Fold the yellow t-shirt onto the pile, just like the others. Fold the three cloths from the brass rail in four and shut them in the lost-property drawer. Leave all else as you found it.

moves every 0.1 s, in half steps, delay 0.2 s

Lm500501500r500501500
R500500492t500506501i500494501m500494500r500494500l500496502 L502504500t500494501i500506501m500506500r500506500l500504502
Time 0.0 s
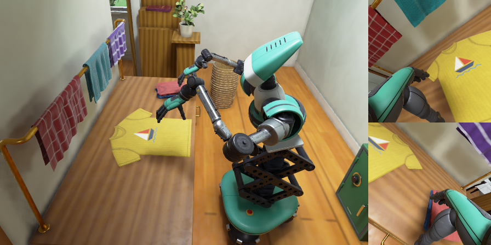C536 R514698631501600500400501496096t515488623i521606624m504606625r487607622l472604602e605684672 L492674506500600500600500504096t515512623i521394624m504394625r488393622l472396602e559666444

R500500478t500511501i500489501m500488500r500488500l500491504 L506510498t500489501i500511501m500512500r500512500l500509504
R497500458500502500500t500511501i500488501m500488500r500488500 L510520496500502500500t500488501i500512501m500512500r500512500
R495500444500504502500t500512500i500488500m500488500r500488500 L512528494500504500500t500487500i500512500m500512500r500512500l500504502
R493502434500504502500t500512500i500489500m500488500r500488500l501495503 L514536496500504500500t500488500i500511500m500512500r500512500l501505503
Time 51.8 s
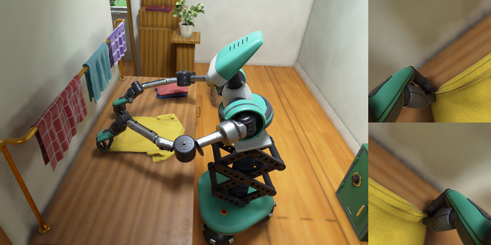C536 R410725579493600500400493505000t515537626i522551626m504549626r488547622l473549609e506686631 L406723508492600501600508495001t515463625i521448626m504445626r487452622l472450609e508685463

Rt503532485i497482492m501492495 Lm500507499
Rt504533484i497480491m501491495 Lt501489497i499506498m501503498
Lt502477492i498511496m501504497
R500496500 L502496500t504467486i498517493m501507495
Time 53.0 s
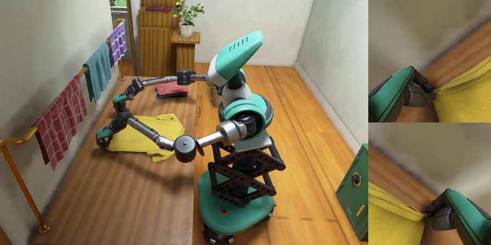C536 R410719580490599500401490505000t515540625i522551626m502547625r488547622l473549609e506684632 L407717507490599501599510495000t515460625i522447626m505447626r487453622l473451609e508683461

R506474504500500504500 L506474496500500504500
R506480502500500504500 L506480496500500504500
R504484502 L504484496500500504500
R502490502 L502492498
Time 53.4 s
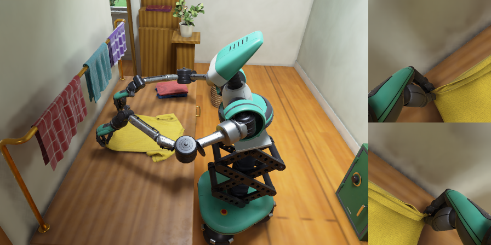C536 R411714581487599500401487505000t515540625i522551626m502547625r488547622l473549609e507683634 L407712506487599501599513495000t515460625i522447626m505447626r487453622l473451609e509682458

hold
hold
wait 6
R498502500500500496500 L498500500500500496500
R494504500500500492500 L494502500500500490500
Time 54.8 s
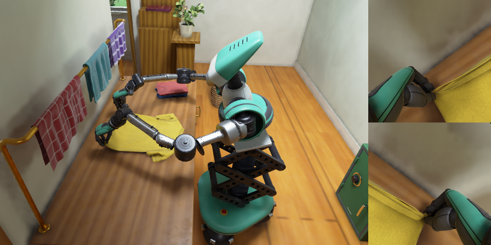C536 R410714581494600500400494505000t515540625i522551626m502547625r488547622l473549609e504681630 L406712506494600500600506495000t515460625i522447626m505447626r487453622l473451609e506680464

R486514500500500482500 L486514500500500482500
R488516498500500488500 L488516500498500488500
R490520500 L490518498
R490518500 L490518500
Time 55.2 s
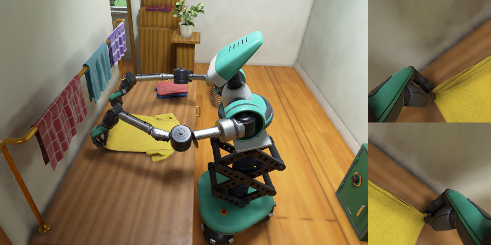C536 R408717581509600500401509505000t515540625i522551626m502547625r488547622l473549609e501679622 L404716506509600500599491495000t515460625i522447626m505447626r487453622l473451609e502677475

R490520502 L490520500500500500500
R490518500 L490518502
R494516500 L494516502
R496512500 L496512502
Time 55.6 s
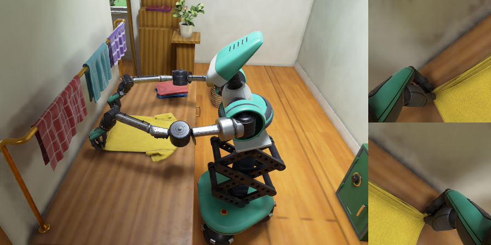C536 R405721581510599500401510505000t515540625i522551626m502547625r488547622l473549609e500680619 L402720506510599500599490495000t515460625i522447626m505447626r487453622l473451609e502677480

hold
hold
R500498500
hold
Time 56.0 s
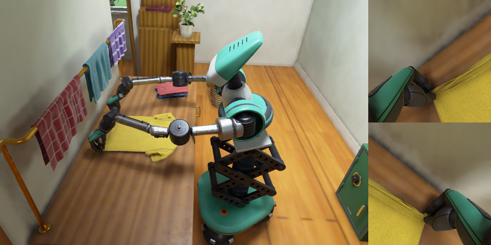C536 R405723581510599500401510505000t515540625i522551626m502547625r488547622l473549609e500680618 L401722506510599500599490495000t515460625i522447626m505447626r487453622l473451609e501677481

Rt504531485 L500500498t503468484m499510495
Rt503522490i498488495m502498498r500504500l498505501 Lt502477490i498512495m499504497r500495501l498495501
Rt501501497i499506500m501511500r498514501l498514501 L500498500t501499497i498496499m499492499r499485501l498486501
Rt500484500i499517500m500520501r499522501l499520500 Lt500517500i499485500m500488499r500480501l499478500
Rt500480501i499518499m501521501r500516500l501518499 Lt500520500i499483499m500484500r500480500l501484500
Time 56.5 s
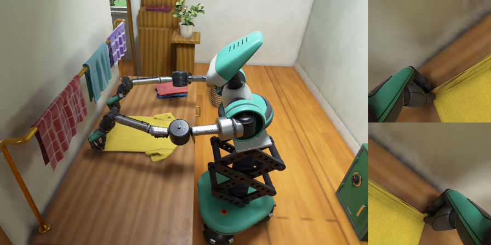C536 R404723581510599500401510505000t515540624i522552626m503548625r488549621l472552610e500680618 L401722506510600500599490495000t515459625i523446627m504446626r487450622l472448610e501677481

Rt500482501i499514499m501515500l501510499 Lt500518500i499485499m500488500r501490499l501493499
Rt500493500m501506499r501506499l501505499 Lt500507499i500494499r501495499l501495499
Ri500502500m500502500 Lt500501500m500498500
hold
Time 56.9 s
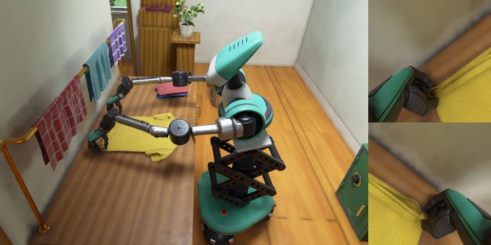C536 R404723581510599500401510505034t515522624i521571625m504571625r487568622l472572609e500680618 L401722506510600500599490495034t515478624i521429625m504429625r487429622l472430610e501677481

R502498500t500501500
L502498500
R502498500
R502498500 L502498500
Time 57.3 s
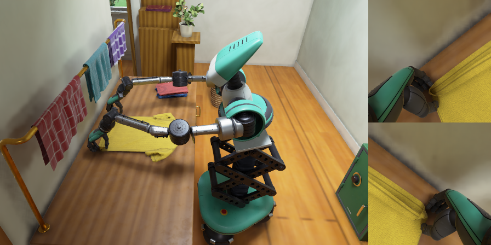C536 R405723581510599500401510505035t515522624i521572625m504572625r488572621l472574609e500680619 L401722506510600500599490495035t515478624i521428625m504428625r488428622l472426609e501677481

L502498500
R502498500
L502498500
R502498500
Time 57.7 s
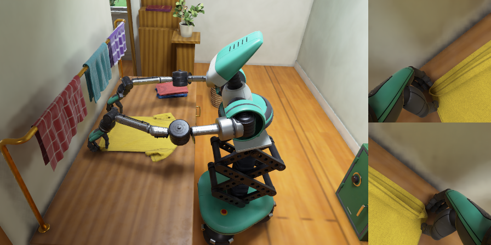C536 R405723581510599500401510505035t515522624i521572625m504572625r488572621l472574609e500680619 L401722506510600500599490495035t515478624i521428625m504428625r488428622l472426609e502677480

L502498500
hold
hold
R504482502500500502500 L504484502500500502500
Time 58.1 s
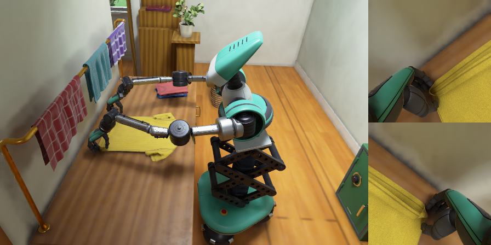C536 R405723581510599500401510505035t515522624i521572625m504572625r488572621l472574609e500680619 L401721506510600500599490495035t515478624i521428625m504428625r488428622l472426609e502677480

R506466502500500506500 L508468502500500506500
R508456500500500510500 L514456504500500510500e509494452
R508460498500502510500 L520458506500500510500
R504470500500502508500 L526464510500502508500
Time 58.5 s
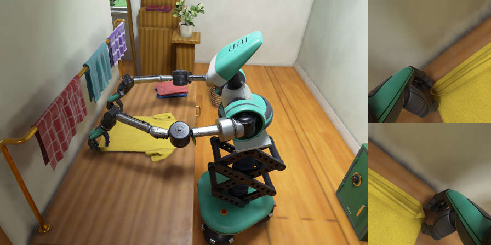C536 R406718581506600500400506505034t515522624i521572625m504572625r488572621l472574609e501679622 L402716506506600499600494495035t515478624i521428625m504428625r488428622l472426609e503677475

R502480500500504504500 L532472514
R500488500500504502500 L540478517502504502500
R500488498500506502500 L548480523
R498490496 L556484527500504500500
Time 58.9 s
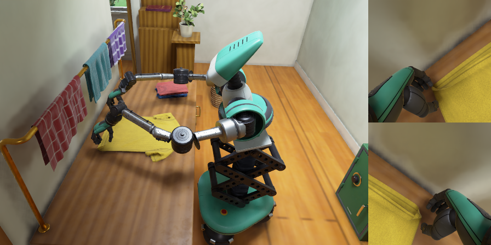C536 R406713581502600500400502507034t515522624i521572625m504572625r488572621l472574609e501678624 L409710509502600500600498494035t515478624i521428625m504428625r488428622l472426609e505677466

R498490496500504502500 L560484533500504500500
R496492498500506502500 L569488537
R496494496 L575490539502502500500e516504470
R494496496500504502500 L577492541500504500500e514502474
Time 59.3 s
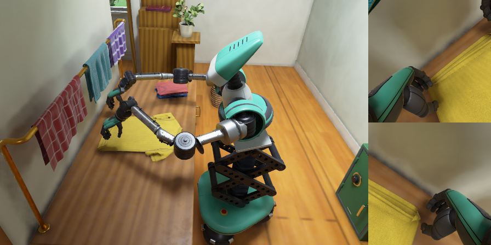C536 R405711581501600500401501511034t515522624i521572625m504572625r488572621l472574609e501678623 L421707515501600500600499491035t515478624i521428625m504428625r488428622l472426609e508679459

R494496496500504502500 L575494541500504500500e512502480
R494498496 L565496537
R494498498500502500500 L548498527500502500500
L528500516
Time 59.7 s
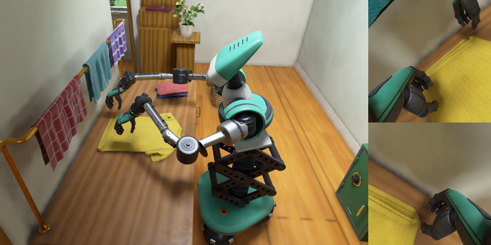C536 R404711580500600500401500514034t515522624i521572625m504572625r488572621l472574609e500677621 L436706523499600500599500490035t515478624i521428625m504428625r488428622l472426609e511680454

hold
hold
R500500500
hold
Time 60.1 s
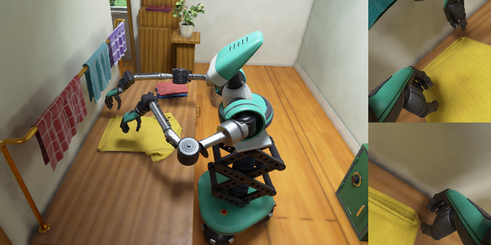C536 R403711580500600500401500514034t515522624i521572625m504572625r488572621l472574609e500677620 L439706525500600500599500489035t515478624i521428625m504428625r488428622l472426609e511680454

hold
B500499503
B499495513
B497488528
B496482544
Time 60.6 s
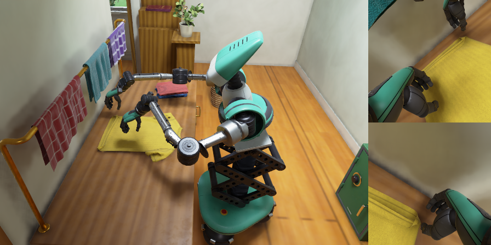C536 R403711578500600500401500513034t515522624i521572625m504572625r488572621l472574609e499677619 L439706523500600500600500490035t515478624i521428625m504428625r488428622l472426609e512680453

B495477557
B495473567
B494469573
B495468577
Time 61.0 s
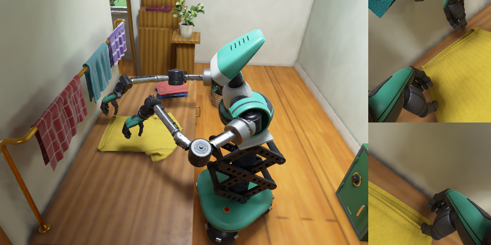C536 R402711558500600500400500498034t515522624i521572625m504572625r488572621l472574609e491677613 L446706509500600500600500505035t515478624i521428625m504428625r488428622l472426609e528680451

B495468577
B495470575
B495473568
B495477559
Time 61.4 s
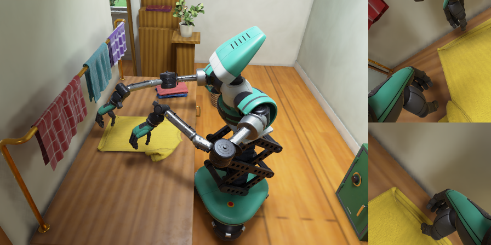C536 R405711529500600500403500476034t515522624i521572625m504572625r488572621l472574609e480677602 L458706491500600500596500526035t515478624i521428625m504428625r488428622l472426609e551680452

B496481546
B497487532
B499493516
hold
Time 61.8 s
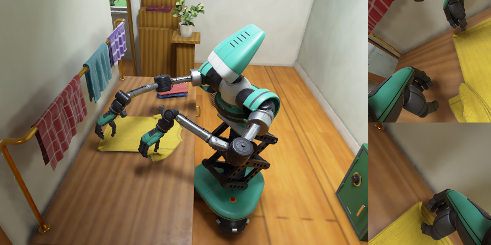C536 R410711511500600500407500463034t515522624i521572625m504572625r488572621l472574609e474677594 L468706481500600500592500540035t515478624i521428625m504428625r488428622l472426609e566680455

hold
hold
hold
hold
